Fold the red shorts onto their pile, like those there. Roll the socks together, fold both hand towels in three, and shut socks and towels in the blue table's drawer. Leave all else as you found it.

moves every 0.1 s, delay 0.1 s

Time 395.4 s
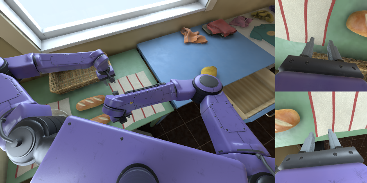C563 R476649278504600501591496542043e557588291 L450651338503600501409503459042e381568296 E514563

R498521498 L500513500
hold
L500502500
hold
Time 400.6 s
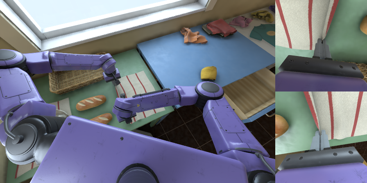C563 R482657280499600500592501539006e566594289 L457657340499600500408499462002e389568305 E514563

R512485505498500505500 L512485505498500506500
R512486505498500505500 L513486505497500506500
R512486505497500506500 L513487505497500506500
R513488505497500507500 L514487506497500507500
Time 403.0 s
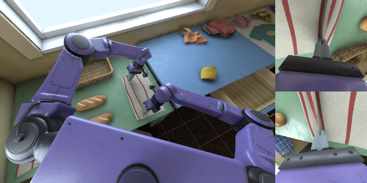C563 R505657290454586481580550534002e605604264 L479657350454587481420450466002e442568323 E514563

hold
R500500500
L500500500
R500500499500500500512 L500499500499500500512
R500499499
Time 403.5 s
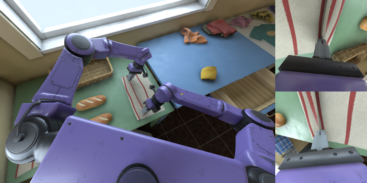C563 R505657290454587481580550534002e605604264 L480657350454587481420450466003e442568323 E514563

R500498500500500500515 L500498500500500500514
R500497500 L500497500
R500496500500500500510 L500497500500500500510
R500496500 L500496500
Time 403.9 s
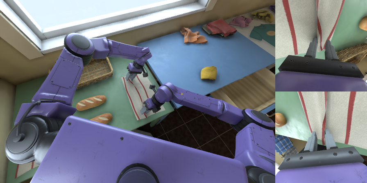C563 R505656290454586481580550534038e606604264 L480656350454587481420450466038e442568323 E514563

L501497500
hold
R502499501 L502499501
R504499502 L504499502
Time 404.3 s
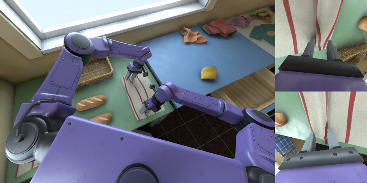C563 R505655290454586481580550534038e606603264 L480655350454587480420450466038e442568323 E514563

R508498503500500500503 L507498503500500500503
R511497504 L511497504
R515495506500500500503 L515495506
R517493507 L517493507
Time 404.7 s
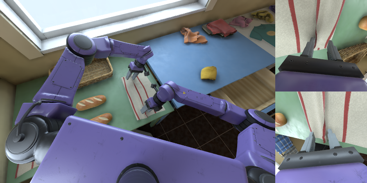C563 R508655291454586481580550534042e608602263 L483654351454587480420450466041e445568322 E514563

R518492508500500498500 L518492507501500499500
R519491508501500496500 L518492508502500496500
R519491508503500493500 L519491508503500493500
R519490507504500492500 L518489508504500492500
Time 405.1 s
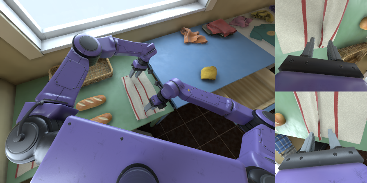C563 R514652294457588481581547534042e610598262 L488652354457588481419453466041e449568322 E514563

R518489507504500491500 L518488508504500491500
R516488506503500491500 L516488507504500492500
R513489506503500492500 L514489506503500492500
R511490505502500494500 L511491504502500494500
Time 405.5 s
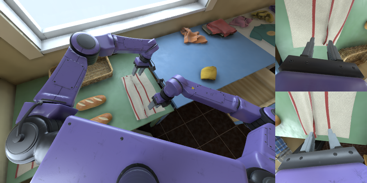C563 R519648296465593485585538536042e611593263 L494648356465592485415462464041e448566322 E514563

R507493503501500496500 L508493503502500496500
L504496501501500498500
L502498501
hold
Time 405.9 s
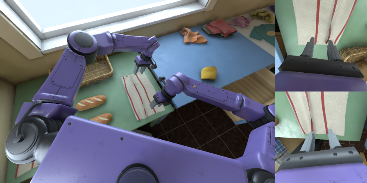C563 R521647297468594486586535536042e612591264 L496646357468594487414465463041e447566322 E514563

hold
hold
R498500499501500499497 L497500498501500499497
R495500498502500497491 L494501497501500497500
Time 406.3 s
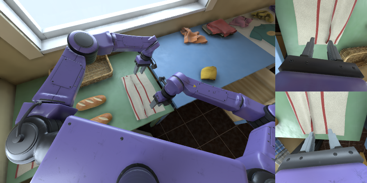C563 R521647297468594486587534536039e612591264 L496646357468594487414466463038e447565322 E514563

R490501496503500495500 L490501496502500495495
R486501494503500493493e487501515 L486501495503500493488e465500502
R483501493504500491500e483501519 L483501494504500491500
R482501492504500490492 L482501493504500490492
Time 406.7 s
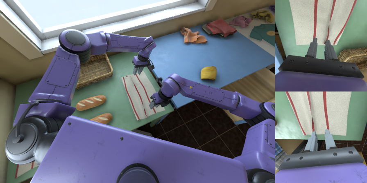C563 R517647295475596489589527537026e608591268 L492647355475596490411472463026e437565323 E514563

R482501493504500490500 L482501492504500489500
R482502493504500490495 L482502492504500489496
R482503493504500490500 L482502492504500490500
R482503492504500490500 L482503492504500490500
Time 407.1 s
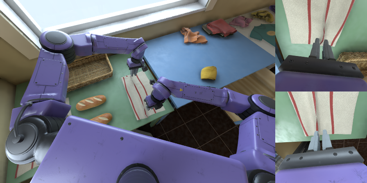C563 R512647293486599494591516538013e601590275 L486647353486599494409485462014e423565321 E514563

R481506492504500490500 L481505492504500491500
R480508492504500491500 L481508492503500492500
R481512492504500492500 L481512492503500492500
R483514493504500493500 L484515492503500493500
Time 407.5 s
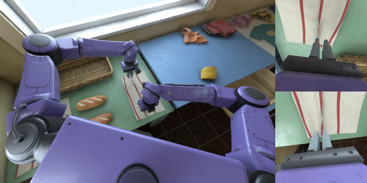C563 R505650290496600498592504539013e591589282 L480649351496600498408495461014e411567318 E514563

R488516495503500494500 L488517494503500494500
R492517496502500495500 L492518496502500495500
R496518498 L496518498
R499519498 L497519499
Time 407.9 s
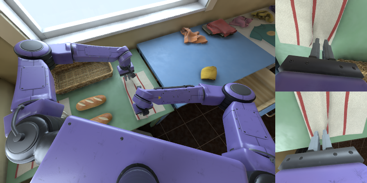C563 R502654289502600501592498539013e585590285 L477654349501600501408502461014e406569316 E514563

R499517499 L499516500
R500514499500500500505 L499514500500500500504
R501508500 L501508500
R503504501500500500512 L503504501500500500509
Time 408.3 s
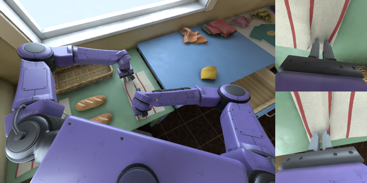C563 R502660289502600501592497539018e584592285 L477660349502600501408502461018e406572316 E514563

R504501502 L504501501
R505501502500500500506 L505501502500500500506
R505501503 L505501502
R505501502500500500506 L505501502500500500506
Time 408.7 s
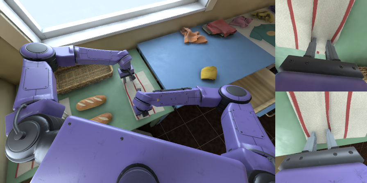C563 R503660289502600501592498539031e585592285 L478660350502600501408502461031e407572316 E514563

R505501502 L505501502
R505501502500500500506 L505501502500500500507
R506501503 L505501502
R506501503500500500507 L505501502500500499506
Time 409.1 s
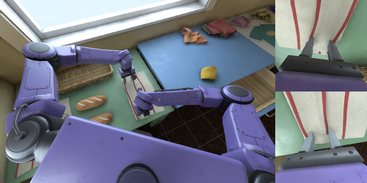C563 R505660290502600501592498539043e586592284 L480660350502600501408502461044e409572317 E514563

R506501503 L505501502
R505501502 L505501502
R504501502
L503501501500500500500
